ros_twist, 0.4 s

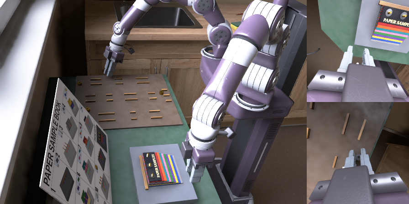R 555 -276 840, 29 17 -94, 50 -87 0, 16. L 362 455 935, 0 0 -100, 0 -100 0, 28. Base. Camera 623 941 1555, -20 -79 -59, -98 19 8

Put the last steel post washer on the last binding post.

right_twist: {linear: {x: -0.028, y: 0.163, z: 0.067}, angular: {x: 0.00, y: -0.01, z: 0.04}}
right_gripper: {position: 0.012}
left_twist: {linear: {x: -0.001, y: 0.000, z: 0.000}, angular: {x: 0.00, y: 0.00, z: 0.00}}
left_gripper: {position: 0.028}
cmd_vel: {linear: {x: 0.000, y: 0.000}, angular: {z: 0.000}}
